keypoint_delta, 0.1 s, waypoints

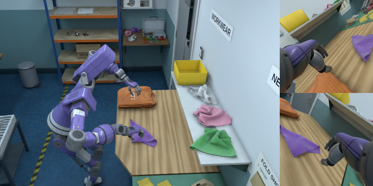R -16 1201 1237, 22 96 16, 80 -27 53, 40, tips 15 19 124, 21 74 125, 4 75 125, -12 75 122. L -31 1178 1726, 30 94 -18, -81 35 47, 41, tips 16 -19 125, 21 -74 126, 4 -75 125, -13 -75 121. Base. Camera 2141, 0 56 83, 100 -1 0

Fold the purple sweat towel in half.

R498508511505498503497500499t500501500i500500500m500500500r500500500 L501508481491501507501502504t500500500i500500500m500500500r500499501 B500500500
